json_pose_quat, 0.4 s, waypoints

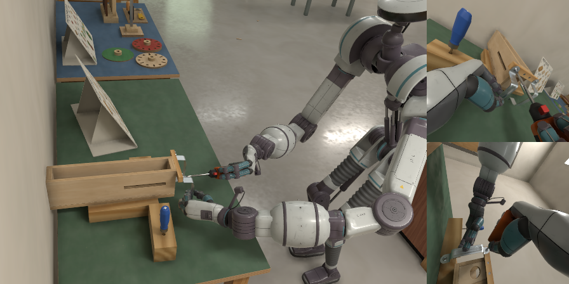R 761 204 970, 98 15 -14, -6 86 52, 35, tips 28 32 153, 30 89 155, 6 86 154. L 866 225 890, 4 -94 -35, -99 -8 8, 2, tips 21 -41 153, 31 -62 154, 5 -65 154. Base. Camera 1146 1197 1888, -26 -76 -60, -97 23 13
{"right": {"position": [0.761, 0.204, 0.970], "rotation": [0.616, 0.147, 0.740, 0.225], "gripper": 0.035, "thumb": [0.028, 0.032, 0.153], "index": [0.030, 0.089, 0.155], "middle": [0.006, 0.086, 0.154]}, "left": {"position": [0.866, 0.225, 0.890], "rotation": [0.412, 0.619, -0.540, 0.394], "gripper": 0.002, "thumb": [0.021, -0.041, 0.153], "index": [0.031, -0.062, 0.154], "middle": [0.005, -0.065, 0.154]}, "base": [0.000, 0.000, 0.000]}

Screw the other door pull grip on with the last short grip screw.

{"right": {"position": [0.763, 0.203, 0.970], "rotation": [0.611, 0.154, 0.743, 0.225], "gripper": 0.019, "thumb": [0.028, 0.058, 0.145], "index": [0.029, 0.072, 0.152], "middle": [0.006, 0.081, 0.153]}, "left": {"position": [0.868, 0.225, 0.889], "rotation": [0.410, 0.622, -0.538, 0.394], "gripper": 0.000, "thumb": [0.025, -0.064, 0.145], "index": [0.029, -0.049, 0.148], "middle": [0.006, -0.060, 0.151]}}
